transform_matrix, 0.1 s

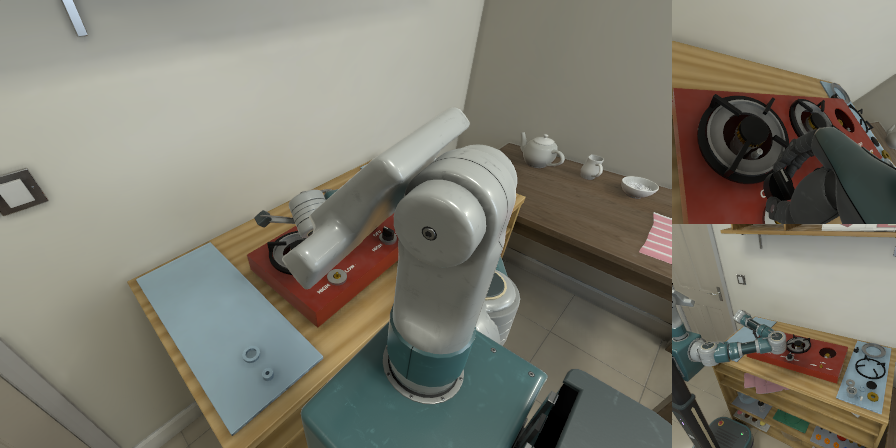R 455 -204 998, 0 0 -100, 66 -75 0, 27, tips 15 25 124, 24 66 125, 7 68 125, -10 42 56, -22 42 51. Base. Camera -24 183 1558, 57 -55 -61, -71 -70 -4
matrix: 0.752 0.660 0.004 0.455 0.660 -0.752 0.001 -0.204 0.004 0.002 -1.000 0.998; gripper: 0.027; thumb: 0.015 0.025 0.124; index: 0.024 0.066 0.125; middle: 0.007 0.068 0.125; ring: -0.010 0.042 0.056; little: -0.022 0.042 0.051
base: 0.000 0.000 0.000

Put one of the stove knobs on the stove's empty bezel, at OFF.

matrix: 0.821 0.570 -0.014 0.420 0.570 -0.821 0.001 -0.222 -0.011 -0.009 -1.000 0.983; gripper: 0.013; thumb: 0.017 0.040 0.121; index: 0.023 0.057 0.124; middle: 0.006 0.062 0.123; ring: -0.011 0.042 0.056; little: -0.021 0.041 0.051
